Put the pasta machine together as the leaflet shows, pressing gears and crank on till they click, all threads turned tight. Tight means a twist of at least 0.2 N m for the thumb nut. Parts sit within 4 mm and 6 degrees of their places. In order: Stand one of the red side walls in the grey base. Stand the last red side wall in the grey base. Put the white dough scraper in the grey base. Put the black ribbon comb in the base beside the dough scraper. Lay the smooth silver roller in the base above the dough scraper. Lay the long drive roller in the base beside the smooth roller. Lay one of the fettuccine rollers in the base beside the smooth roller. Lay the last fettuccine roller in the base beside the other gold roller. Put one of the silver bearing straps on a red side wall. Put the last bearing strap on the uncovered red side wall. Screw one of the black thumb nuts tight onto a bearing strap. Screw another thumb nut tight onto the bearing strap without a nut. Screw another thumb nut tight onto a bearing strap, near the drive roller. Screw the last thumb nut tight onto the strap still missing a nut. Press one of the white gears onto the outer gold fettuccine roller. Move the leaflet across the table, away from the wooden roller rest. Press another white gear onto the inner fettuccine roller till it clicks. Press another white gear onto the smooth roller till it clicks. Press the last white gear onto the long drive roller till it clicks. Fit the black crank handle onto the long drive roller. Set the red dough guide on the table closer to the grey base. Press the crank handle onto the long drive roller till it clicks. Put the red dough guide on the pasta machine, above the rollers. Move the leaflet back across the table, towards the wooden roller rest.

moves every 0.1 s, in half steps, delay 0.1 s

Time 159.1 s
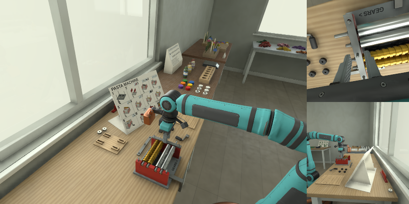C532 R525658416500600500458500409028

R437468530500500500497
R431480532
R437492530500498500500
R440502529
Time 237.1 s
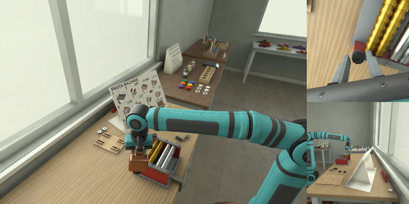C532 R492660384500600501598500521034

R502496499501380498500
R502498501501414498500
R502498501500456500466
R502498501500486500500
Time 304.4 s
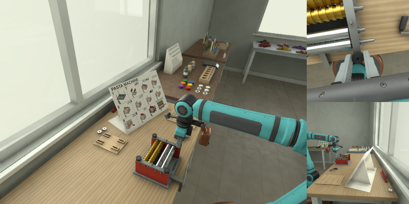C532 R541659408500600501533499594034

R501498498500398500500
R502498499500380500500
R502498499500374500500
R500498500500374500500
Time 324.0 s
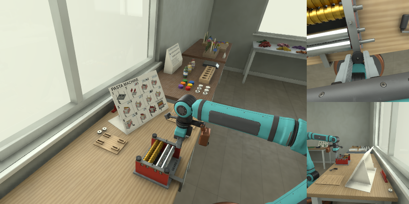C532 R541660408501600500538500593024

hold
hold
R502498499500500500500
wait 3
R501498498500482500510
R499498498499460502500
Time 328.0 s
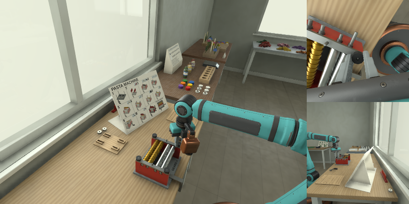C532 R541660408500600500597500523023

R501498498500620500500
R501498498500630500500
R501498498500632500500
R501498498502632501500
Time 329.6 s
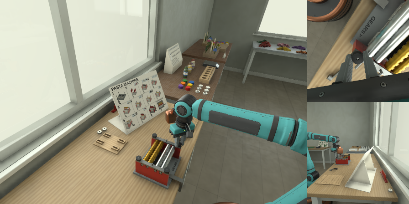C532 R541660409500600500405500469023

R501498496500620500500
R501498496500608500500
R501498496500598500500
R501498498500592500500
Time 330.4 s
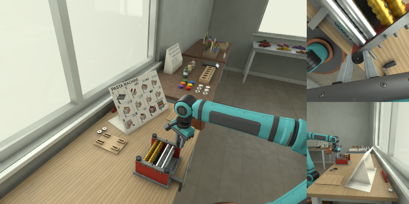C532 R541660409500600500443500582023

hold
hold
R501498498500500500500
hold
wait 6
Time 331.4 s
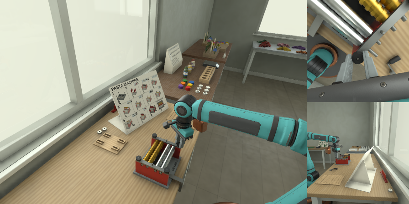C532 R541660409501600500452500588023

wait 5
R502498499500500500512
hold
hold
hold
R501490498
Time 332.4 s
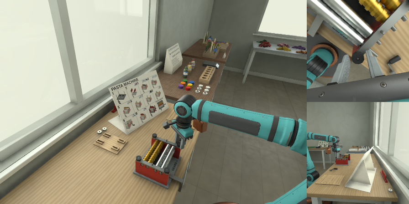C532 R541660408501600500452500588035

R501478498499500502500
R496460493
R493448481499500504500
R480446459497496503500
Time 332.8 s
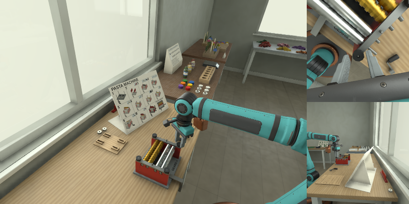C532 R541656408500600500452500588035

R469456427495492505500
R453472401494490507503
R448490385491488508500
R443504380491488510500
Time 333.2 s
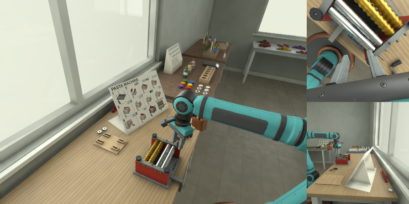C532 R535649395497600497448501585038

R443514378491488510500
R443518378491488510500
R443522378491488510500
R443524380491486510503
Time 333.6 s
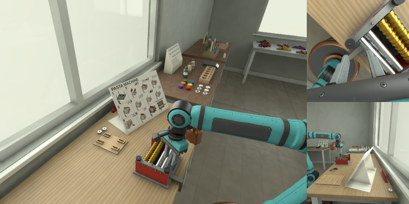C532 R525651374493599492442502581038

R443524378490486512500
R445524380490488512500
R445526378490488512500
R445528380493488510500
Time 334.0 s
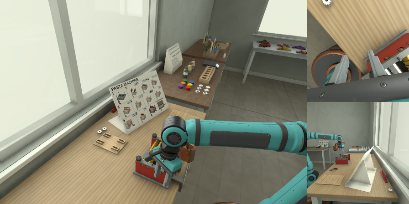C532 R515656353487598487436502577041

R442532382493488510500
R444538384493488510503
R444546388493490510500
R450554398493490510500
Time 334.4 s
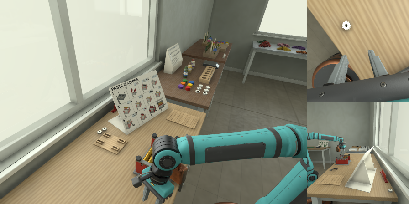C532 R505662332483597482430501572044

R457562417
R467560441496494505500
R479552465
R490536485
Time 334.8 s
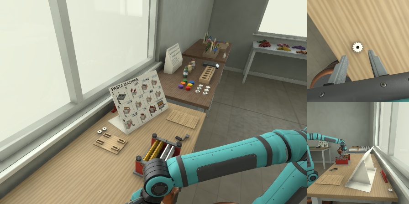C532 R497672318480596479427500569044

R497520495
hold
hold
hold
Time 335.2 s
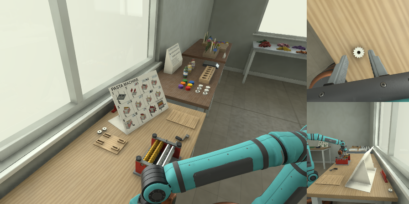C532 R496676317480596479427500568044

hold
hold
hold
R503496503
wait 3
R499514498500500500496
R495528495500500500493
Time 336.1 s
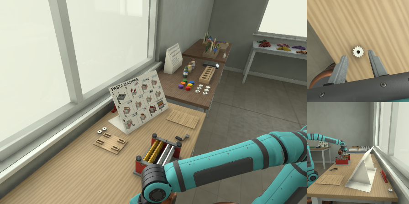C532 R496676317480596479427500568044

R492538491
R494534492
R497522495
hold
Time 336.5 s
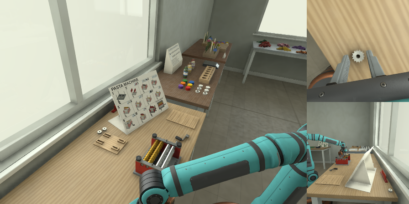C532 R495682316480596479427500568037

hold
R502498501500500500463
hold
hold
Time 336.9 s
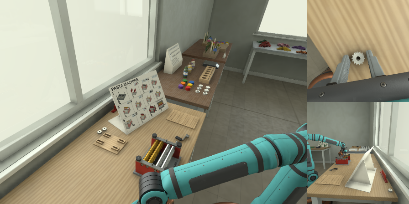C532 R495683315480596479427500568027

hold
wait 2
R504482501
R503464503
R503432505498502501500
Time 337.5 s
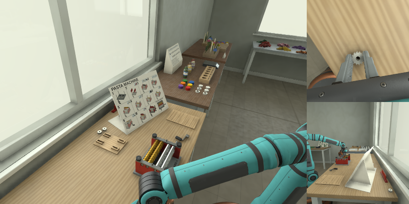C532 R495682315480596479427500568023

R504408509496504501500
R507386519493508502500
R512378530491512504500
R515384550484518504500
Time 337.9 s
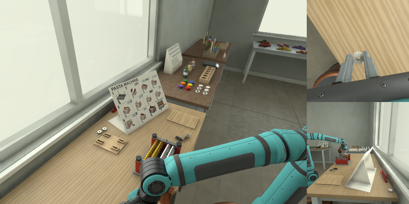C532 R495666318479595477429501571023

R518396570477526506500
R522420590471534506500
R528442606467540507500
R530466615463542504500
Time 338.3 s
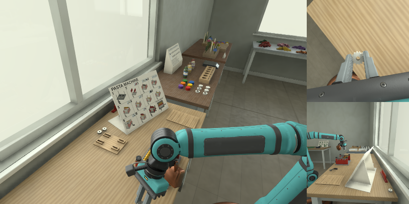C532 R498649330471590468442510581023

R531482619460542503500
R531492619458540501500
R531494619456540500500
R530492621456538500500
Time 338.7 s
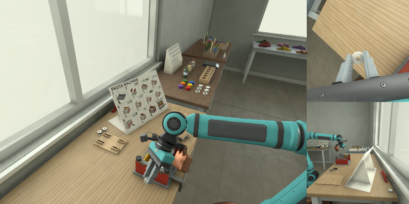C532 R503646351460580455463531588023

R532494621455536498500
R532494621454534495500
R532494621452532495500
R530494621450532492500
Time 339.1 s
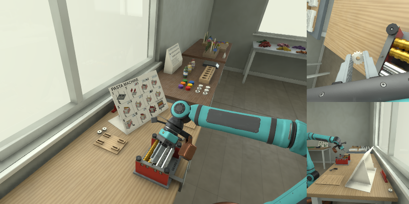C532 R508645373450566444483556581023

R530494621448530491500
R530494621446526491500
R532492621446524491500
R532492621447522489500
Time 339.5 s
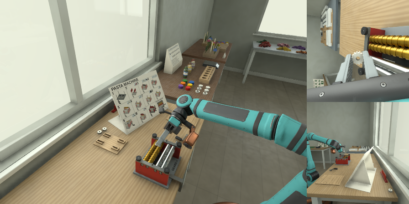C532 R513643395442550435499579561023

R532492621445520488500
R532494621443516488500
R532498621443514488500
R528512612444512486500
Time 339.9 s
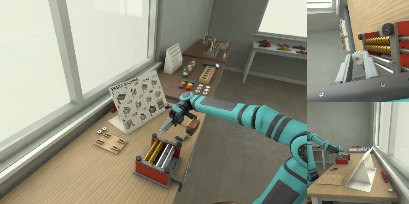C532 R519642417437531429512594531023

R520518583455508489500
R508514544
hold
R499498496
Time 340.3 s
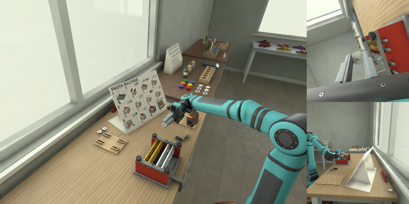C532 R522645431435517426518598507023

hold
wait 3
R501498496
R500498494
hold
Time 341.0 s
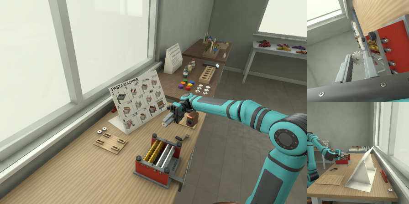C532 R522645431435518426518598507023

hold
hold
R501506496496500499500
R493568496481502495500
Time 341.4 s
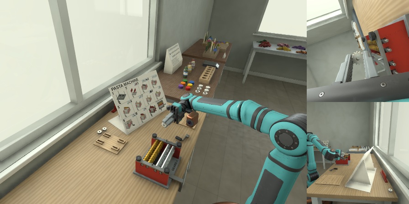C532 R522645430435518426518598507023

R485636496465504490500
R481636495465504490500
R488578492
R496518486
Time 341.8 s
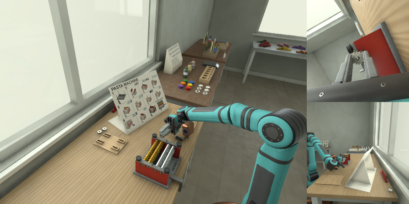C532 R519664430434507425523597489023

R498498485
R496498486
R495498488
R495498488
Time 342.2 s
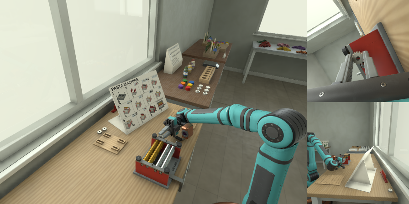C532 R518665428434508425524597489023

R496496486
R496496486
R496496486
hold
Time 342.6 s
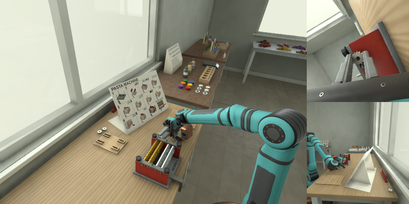C532 R517665426434508425524597489023

R500498494
hold
hold
R500498494
R497498489
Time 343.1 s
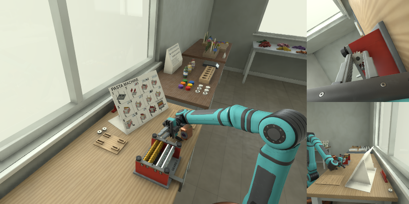C532 R517665425434508425524597489023

R496498484
R495498482
R491498479500500500500
R491498474
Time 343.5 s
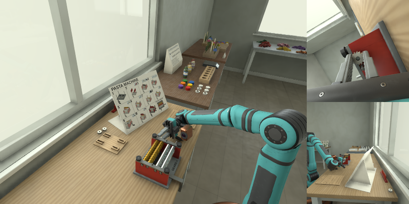C532 R517665425433508426523597489023

hold
hold
hold
R497498489
R501498496
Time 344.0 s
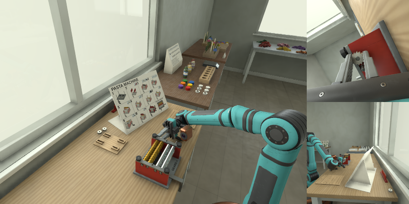C532 R516665424433508426523597489023

R503498503
R506498508
R506498508
hold
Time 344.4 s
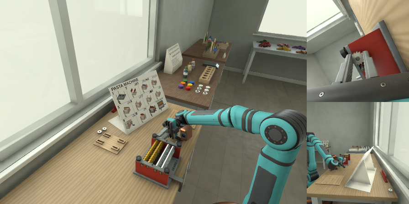C532 R516665424434508426524597489023

hold
R502498494
R499498489
R499498489
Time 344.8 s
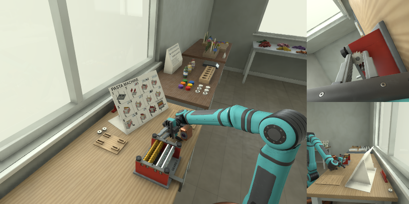C532 R516665425434507426523597489023

R498498491500500500510
R500498494500500500508
hold
hold
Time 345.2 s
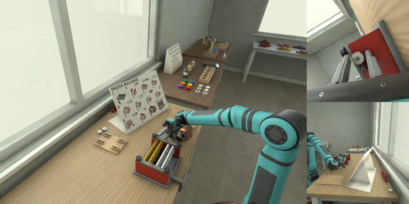C532 R516665424433507426523597488031

R502498501
R509498513
R516498530
R523496544504498501500
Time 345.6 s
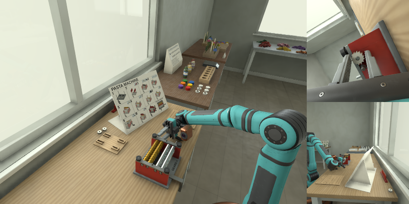C532 R517665425434507426523597488031

R525492551507498504500
R523484550515498513500
R521476543527496522500
R511464526541492532500
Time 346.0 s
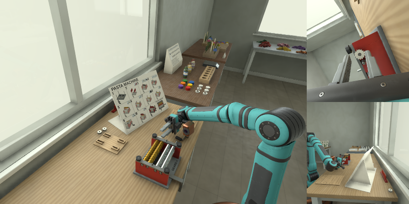C532 R521664434434508425519598494031

R504456509551490540503
R493452494558488546500
R490450485559486548500
R487450482559484548500
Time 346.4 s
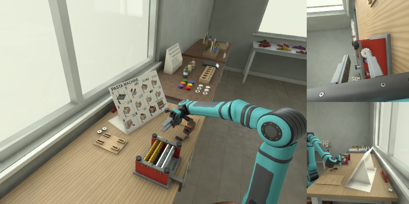C532 R521657436436515425494597525034

R487450482557484548500
R487448480557482548500
R487450480555480547503
R487450480555478547500
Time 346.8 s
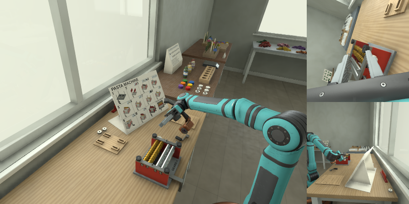C532 R519648433438523425463576554034

R487450482555478547500
R487448480555476549500
R489450480555474549500
R489450480553472548500
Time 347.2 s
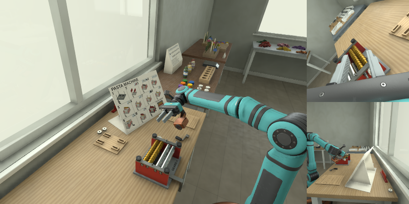C532 R516640430441531425437540566037

R489450480553472546500
R487450480551470546503
R487450480551470546500
R488452482548468545500
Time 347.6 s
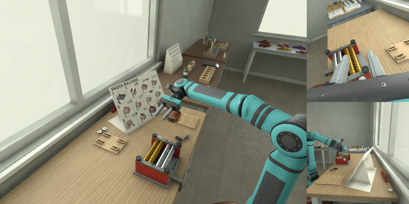C532 R514631427444538426419498559040

R488456482542470541500
R492464485534476533500
R495474490524484524500
R498484493513492514500
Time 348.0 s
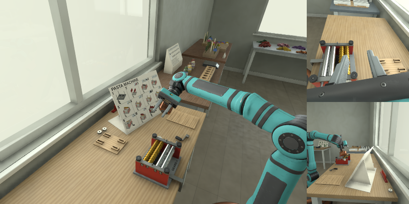C532 R512624425448544427415465540040

R499492496505496505500
hold
hold
hold
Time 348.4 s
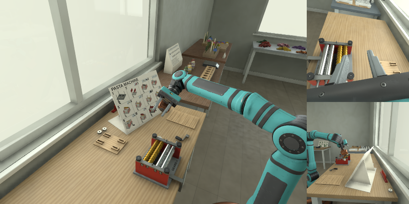C532 R512623424448544427416461536040

B501496500
B502488500
B503478500
B504469500
B505461500
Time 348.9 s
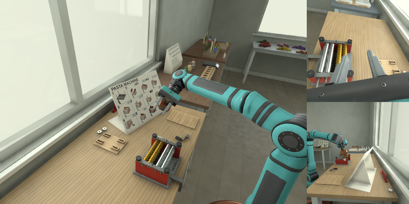C532 R513623428448544427416461536040

B506453501
B506446501
B507440501
B508435500
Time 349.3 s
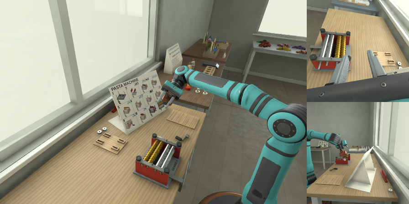C532 R518623445448544427416461536040

B509430500
B509427500
B510425501
B510425501
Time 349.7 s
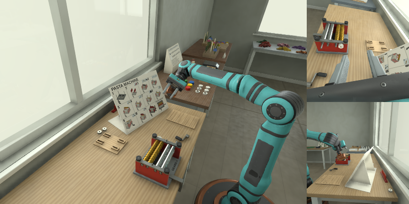C532 R527623472448544427416461536040

B510426501
B509428500
B509430500
B508434500
